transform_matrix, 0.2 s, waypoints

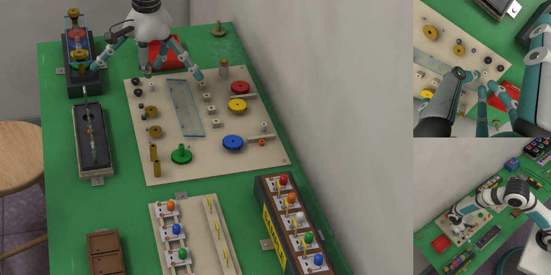R 593 129 72, 0 0 -100, 65 76 0, 22, tips 0 -19 146, 112 -36 130, 11 15 147, -11 16 147, -113 -36 129. Base. Camera 64 -922 904, 41 63 -66, 85 -53 1
matrix: -0.763 0.646 -0.004 0.593 0.646 0.763 -0.002 0.129 0.002 -0.004 -1.000 0.072; gripper: 0.022; thumb: 0.000 -0.019 0.146; index: 0.112 -0.036 0.130; middle: 0.011 0.015 0.147; ring: -0.011 0.016 0.147; little: -0.113 -0.036 0.129
base: 0.000 0.000 0.000

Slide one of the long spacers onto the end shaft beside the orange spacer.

matrix: -0.812 0.584 0.004 0.604 0.584 0.812 -0.002 0.134 -0.004 0.001 -1.000 0.062; ring: -0.012 0.015 0.147
